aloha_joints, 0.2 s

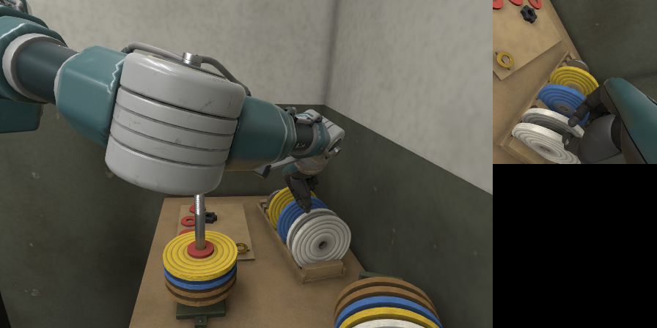R joints 71 65 -87 93 105 -41 -68, 568 -249 196, 32 -8 -94, 22 97 -1, 1, tips 15 34 123, 16 57 124, 6 44 73, -10 40 65, -21 39 58. Torso joints 776. Base. Camera 135 -718 527, 48 80 -36, 86 -50 4
[1.245, 1.140, -1.521, 1.628, 1.833, -0.714, -1.189, 0.01, 0.015, 0.034, 0.123, 0.016, 0.057, 0.124, 0.006, 0.044, 0.073, -0.010, 0.040, 0.065, -0.021, 0.039, 0.058, 0.776, 0.000, 0.000, 0.000]

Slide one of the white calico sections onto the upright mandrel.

[1.234, 1.124, -1.542, 1.596, 1.825, -0.633, -1.209, 0.08, 0.014, 0.031, 0.124, 0.016, 0.063, 0.125, 0.006, 0.044, 0.075, -0.010, 0.040, 0.066, -0.021, 0.039, 0.059, 0.775, 0.000, 0.000, 0.000]
